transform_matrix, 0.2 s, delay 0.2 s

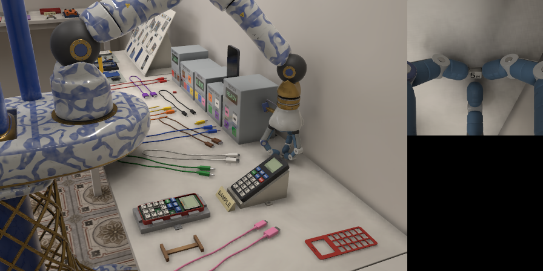R 561 -146 6, -1 -1 -100, 93 -37 0, 18, tips 0 -17 132, 15 8 133, -15 8 133. Base. Camera -22 -981 567, 34 83 -45, 93 -38 0
matrix: 0.366 0.931 -0.006 0.561 0.931 -0.366 -0.010 -0.146 -0.012 -0.002 -1.000 0.006; gripper: 0.018; thumb: 0.000 -0.017 0.132; index: 0.015 0.008 0.133; middle: -0.015 0.008 0.133
base: 0.000 0.000 0.000

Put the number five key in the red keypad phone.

matrix: 0.362 0.932 -0.005 0.561 0.932 -0.362 -0.010 -0.146 -0.011 -0.001 -1.000 0.003; gripper: 0.008; thumb: 0.000 -0.012 0.132; index: 0.011 0.006 0.132; middle: -0.011 0.007 0.132
